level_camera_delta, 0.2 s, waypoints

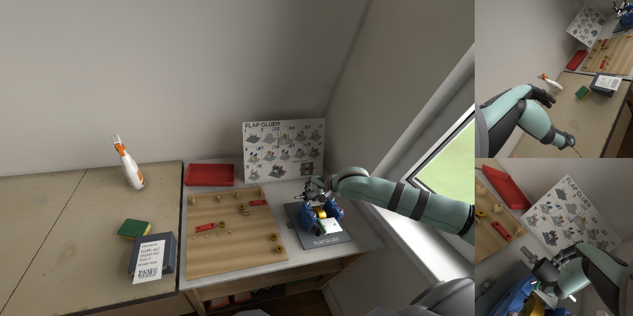R 296 533 408, 0 100 1, -19 -1 98, 28, tips 12 18 104, 18 59 105, 4 60 105. L -468 278 60, 0 100 0, -14 0 -99, 64, tips 13 -1 104, 17 -78 106, 3 -77 105. Base. Head -22 36. Camera 1397, 3 66 75, 100 -4 0

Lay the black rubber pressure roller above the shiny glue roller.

R541506482500500499485t502524492i499483495m500492498 L499500500500500500499t500500500m500500500 B500500500 E501500
